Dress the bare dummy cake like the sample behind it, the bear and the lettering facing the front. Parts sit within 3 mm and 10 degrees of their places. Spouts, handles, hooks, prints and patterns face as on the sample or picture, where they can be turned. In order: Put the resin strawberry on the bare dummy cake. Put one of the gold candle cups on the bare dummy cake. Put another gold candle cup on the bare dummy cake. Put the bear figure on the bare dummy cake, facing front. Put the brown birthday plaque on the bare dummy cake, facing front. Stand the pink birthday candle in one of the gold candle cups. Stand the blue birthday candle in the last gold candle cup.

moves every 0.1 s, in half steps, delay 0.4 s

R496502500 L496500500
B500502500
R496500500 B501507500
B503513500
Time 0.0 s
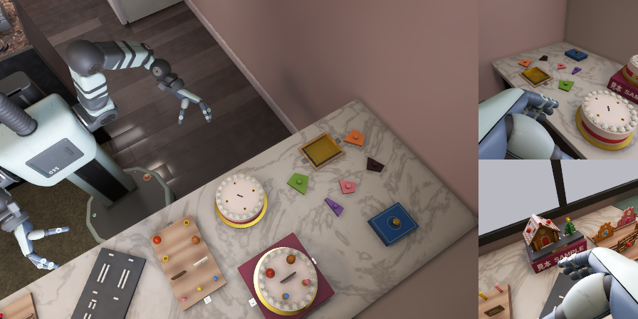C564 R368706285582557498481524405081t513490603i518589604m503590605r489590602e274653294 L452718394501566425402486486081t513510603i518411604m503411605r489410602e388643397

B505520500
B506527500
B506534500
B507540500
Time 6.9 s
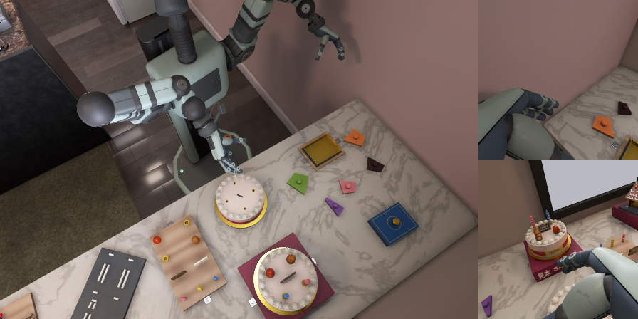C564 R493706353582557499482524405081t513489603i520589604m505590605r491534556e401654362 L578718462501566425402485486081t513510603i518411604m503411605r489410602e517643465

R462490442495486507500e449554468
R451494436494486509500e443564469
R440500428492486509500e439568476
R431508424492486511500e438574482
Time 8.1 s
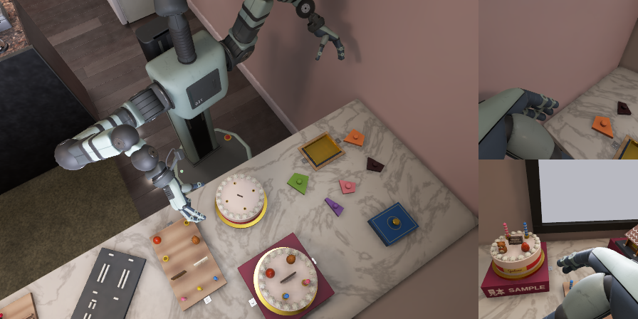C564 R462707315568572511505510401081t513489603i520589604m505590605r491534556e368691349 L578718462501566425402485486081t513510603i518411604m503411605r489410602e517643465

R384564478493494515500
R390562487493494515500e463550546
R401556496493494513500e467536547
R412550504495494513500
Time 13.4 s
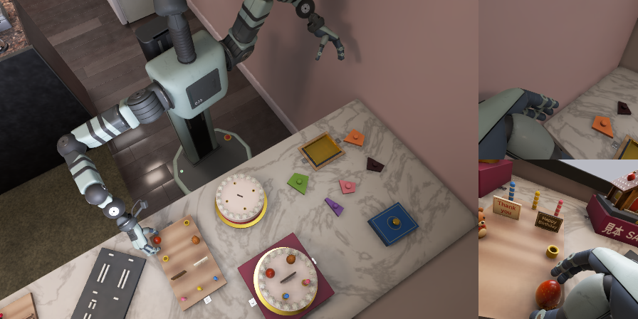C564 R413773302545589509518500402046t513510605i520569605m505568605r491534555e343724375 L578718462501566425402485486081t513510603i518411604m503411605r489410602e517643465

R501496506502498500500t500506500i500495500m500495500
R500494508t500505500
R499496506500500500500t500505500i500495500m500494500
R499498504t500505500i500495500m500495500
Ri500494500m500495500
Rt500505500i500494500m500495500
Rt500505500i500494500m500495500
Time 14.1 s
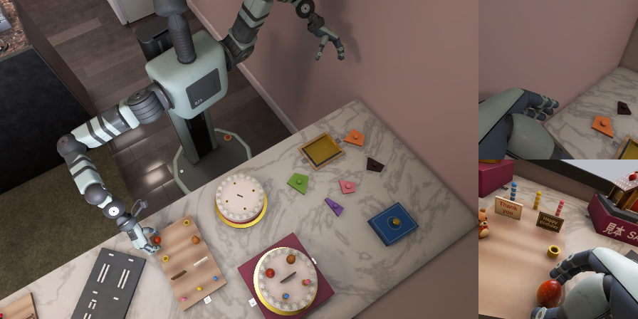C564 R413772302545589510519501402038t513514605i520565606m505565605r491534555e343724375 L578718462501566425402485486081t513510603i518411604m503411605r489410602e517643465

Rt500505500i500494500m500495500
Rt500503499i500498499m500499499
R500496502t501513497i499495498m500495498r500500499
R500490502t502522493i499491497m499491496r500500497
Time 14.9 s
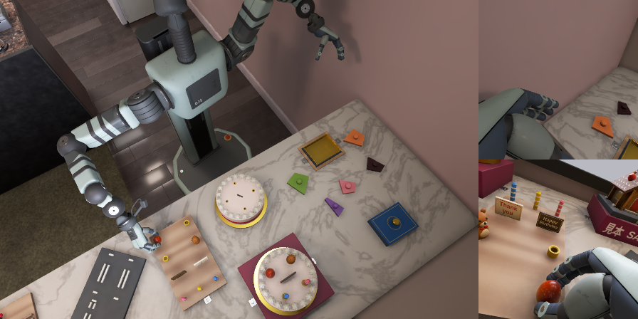C564 R413772303545589509518501402024t513520605i520556605m505557605r491534555e343724375 L578718462501566425402485486081t513510603i518411604m503411605r489410602e517643465

R548436505500522502500r500500498
R573442510500526502500
R590454517500528500500m500488496r500500498
R598464522500528500500
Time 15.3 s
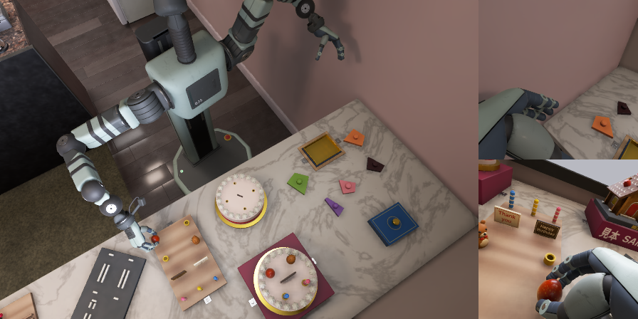C564 R414766302545589509517501402021t513523604i520555605m505557605r491534552e343723375 L578718462501566425402485486081t513510603i518411604m503411605r489410602e517643465

R598470529498528500500
R598474539500528500500r500501498
R597480547500526500500e629398423
R594482552500526500500e652368447
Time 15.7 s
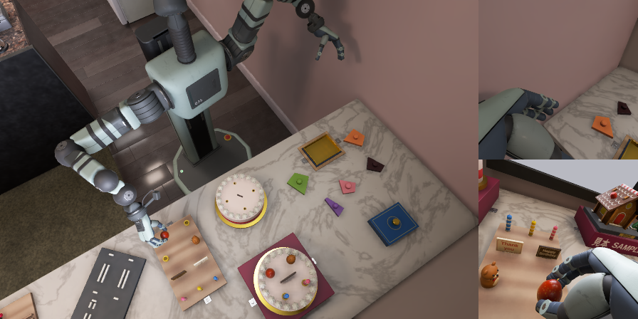C564 R428754304545589501500501400021t513522604i520555605m505557605r491534550e349716363 L578718462501566425402485486081t513510603i518411604m503411605r489410602e517643465

R585482557500528500500e665354480
R581484566502528498500r500501499e677362513
R578488574500528498500e681382542
R573490579500528500500e674402570
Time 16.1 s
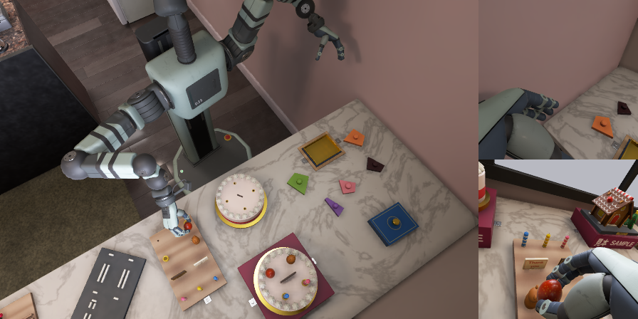C564 R449750311544590492480501402021t513522604i520555605m505557605r491535548e371699345 L578718462501566425402485486081t513510603i518411604m503411605r489410602e517643465

R570492582502528500500e661420594
R565492588502528500500e642436610
R559494588500528500500e622454621
R551496587500526500500e599468624
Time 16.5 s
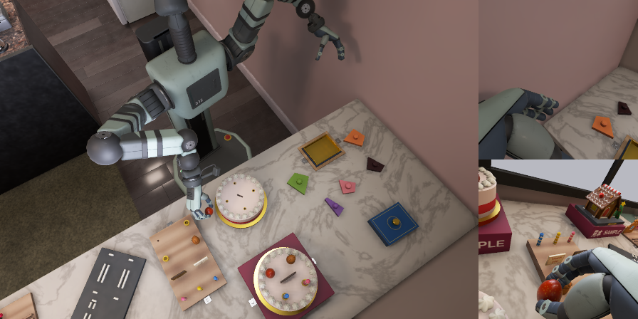C564 R466747324541590484461501408021t513522604i520555605m505557605r491536547e407670346 L578718462501566425402485486081t513510603i518411604m503411605r489410602e517643465

R538500576502524500500e574480614
R521512549502520500500e553496577
R506520520500514500500
R499514504
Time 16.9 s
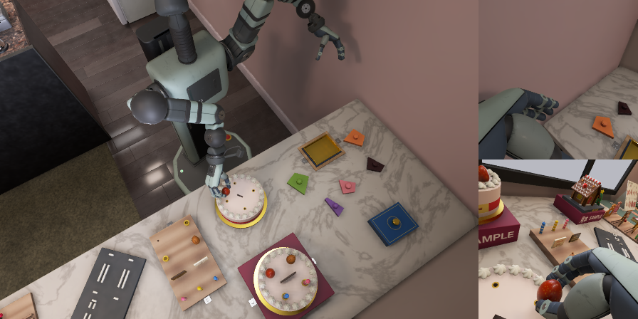C564 R479746342536590475443500418021t513522604i520555605m505557605r491536547e438656368 L578718462501566425402485486081t513510603i518411604m503411605r489410602e517643465

R498504500
hold
hold
hold
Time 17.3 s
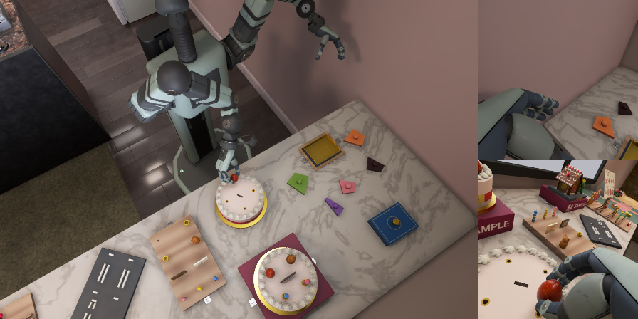C564 R485748353531590470431500428021t513522604i520555605m505557605r491536547e450654385 L578718462501566425402485486081t513510603i518411604m503411605r489410602e517643465

hold
R494500497
hold
hold
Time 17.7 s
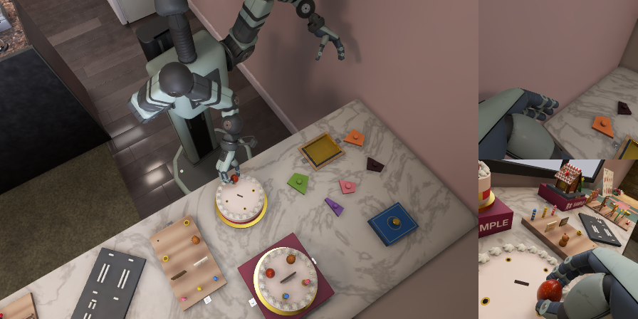C564 R485749353531590470431500428021t513522604i520555605m505557605r491536547e451655386 L578718462501566425402485486081t513510603i518411604m503411605r489410602e517643465

hold
hold
R498502500
R498506502
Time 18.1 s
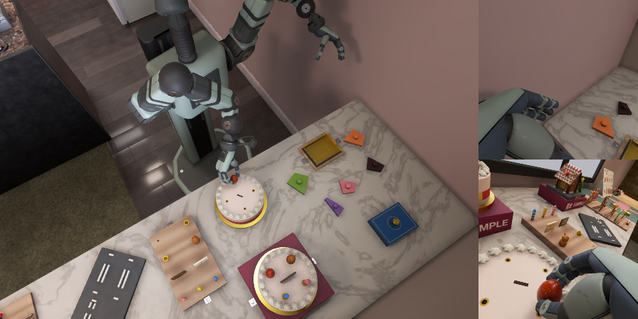C564 R485749352531590470431500428021t513522604i520555605m505557605r491536547e451655385 L578718462501566425402485486081t513510603i518411604m503411605r489410602e517643465

R496508501502500500500
R496510501
R498510502
R497508504
R497508504
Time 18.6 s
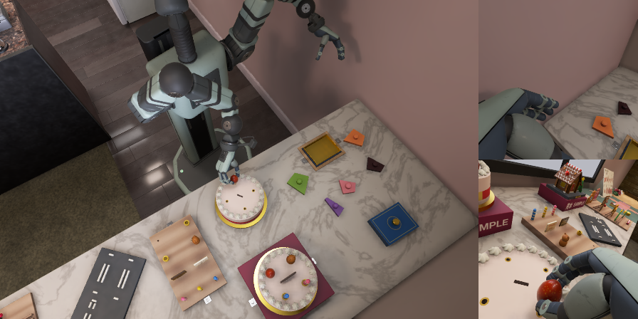C564 R485749352531590470431500428021t513522604i520555605m505557605r491536547e451655385 L578718462501566425402485486081t513510603i518411604m503411605r489410602e517643465

R496508501
R496508501
R498510502502500502500
R498510502
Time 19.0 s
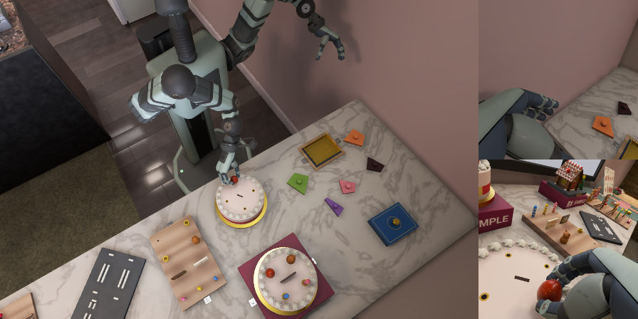C564 R485751353531590471431500428021t513522604i520555605m505557605r491536547e452656385 L578718462501566425402485486081t513510603i518411604m503411605r489410602e517643465

R498510502
R496510501
R496510499
R496512499
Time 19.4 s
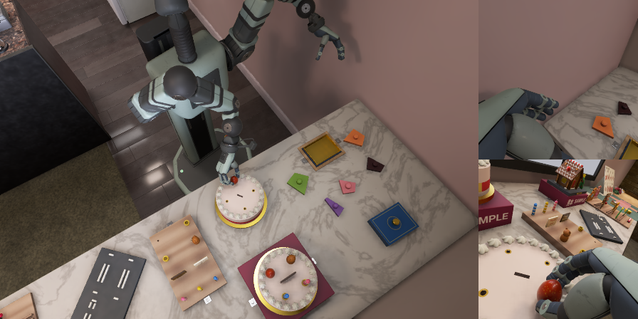C564 R484754353530591471431500428021t513522604i520555605m505557605r491536547e453657384 L578718462501566425402485486081t513510603i518411604m503411605r489410602e517643465

R498512500
R498512500
R498512500
R496512499
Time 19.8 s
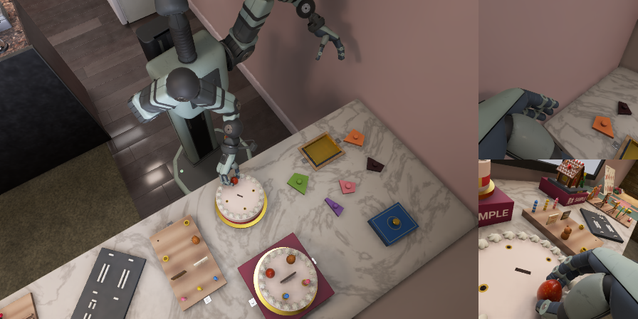C564 R484756353530591471431500428021t513522604i520555605m505557605r491536547e455659384 L578718462501566425402485486081t513510603i518411604m503411605r489410602e517643465

R496512499
R496512499
R498516500
R498520500
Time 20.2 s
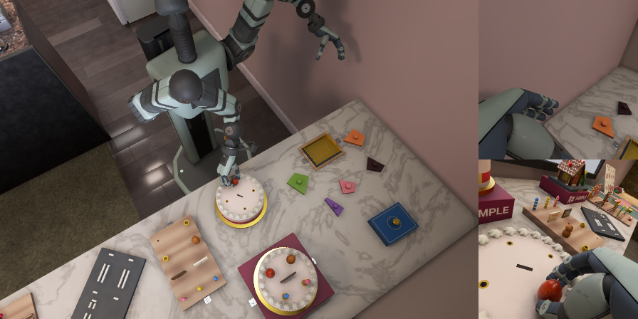C564 R484758353530591471431500428021t513522604i520555605m505556605r491536547e457660383 L578718462501566425402485486081t513510603i518411604m503411605r489410602e517643465

R498500500
R498498500502500500500
hold
hold
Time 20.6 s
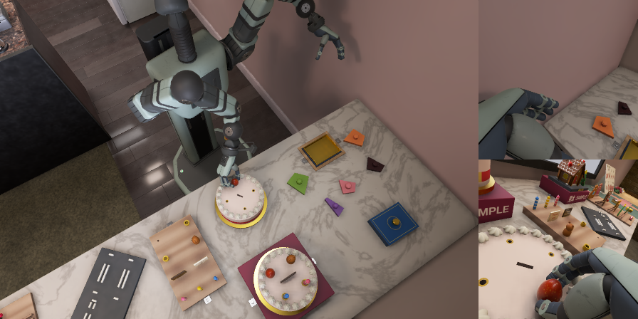C564 R484759353530591471431500428021t514522604i520555605m505556605r491536547e457661383 L578718462501566425402485486081t513510603i518411604m503411605r489410602e517643465

hold
hold
R498500500t501512497i499494499m500494498
Rt501500500i500500501m500499500
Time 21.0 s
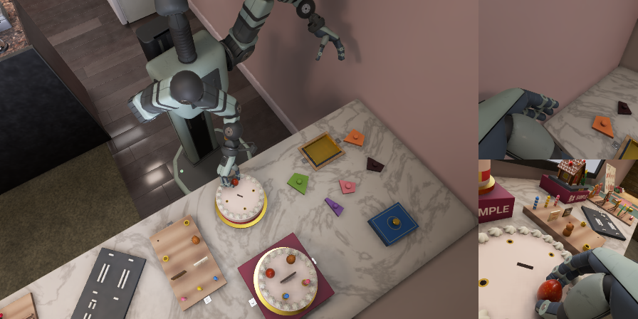C564 R484759353530591471431500428021t514522604i520555605m505556605r491536547e457661383 L578718462501566425402485486081t513510603i518411604m503411605r489410602e517643465

R498498500t500499500i500501500m500501500
hold
Rt499500500i500501499m500501500
R498496502t500499500m500501500
R495484503t500496500i500505500m500505500
R493468503t500495500i500507500m500507500r500499504
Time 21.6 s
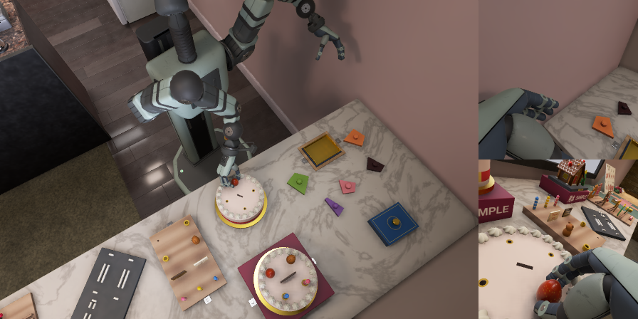C564 R484759353530591471431500428025t514520604i520556606m505557605r491536547e457661383 L578718462501566425402485486081t513510603i518411604m503411605r489410602e517643465

R491448504t499496500m500505500
R488440498500496500500t499498500i500503500m500502500r500499504
R482460468500484500500r500499505
R475486436502470500500
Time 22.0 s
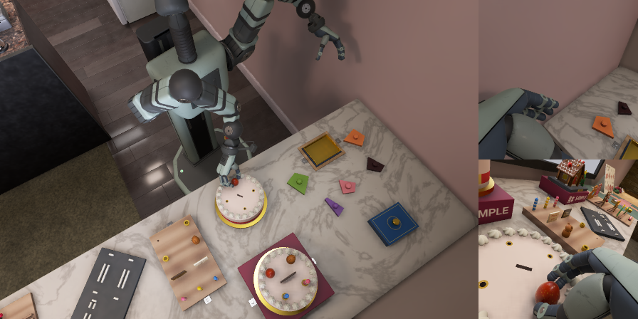C564 R484757353530591471431500428030t514518604i520559605m505560605r491536547e456660384 L578718462501566425402485486081t513510603i518411604m503411605r489410602e517643465

R469500419502464500500r500499504
R463502418500462500500r500500502
R453502424500462500500
R448502431500462502500
